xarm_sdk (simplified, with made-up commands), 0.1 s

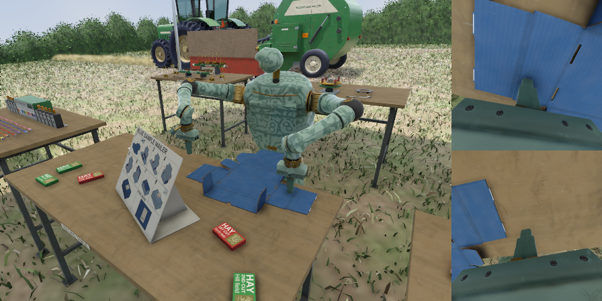R 591 -279 70, 0 2 -100, 1 -100 -2, 0. L 604 261 15, 0 1 -100, 4 -100 -1, 0. Base. Camera 1502 523 623, -77 -49 -42, -52 85 -4
right.set_servo_cartesian([590.7, -279.1, 70.4, -179.1, -0.2, 0.6])
right.set_gripper_position(0)
left.set_servo_cartesian([604.1, 260.6, 15.0, -179.7, 0.1, 2.0])
left.set_gripper_position(0)
base.move(0.0, 0.0, 0.0)

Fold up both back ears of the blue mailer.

right.set_servo_cartesian([571.2, -264.1, 70.8, -177.3, 0.1, 0.6])
right.set_gripper_position(2)
left.set_servo_cartesian([595.6, 234.0, 9.4, -180.0, 0.6, 2.5])
base.move(0.0, -0.1, 0.0)
